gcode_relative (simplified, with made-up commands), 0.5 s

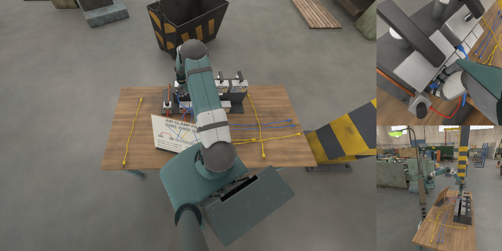R 617 -116 998, 23 55 -81, -42 -69 -59, 8, tips 15 34 124, 20 58 125, 4 55 125. Base. Head -29 63. Camera -6 143 1811, 40 -22 -89, -48 -88 0

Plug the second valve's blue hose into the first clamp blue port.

G91 G1 X4.1 Y-1.3 Z2.6 A0.0 B0.0 C0.0 S0.0
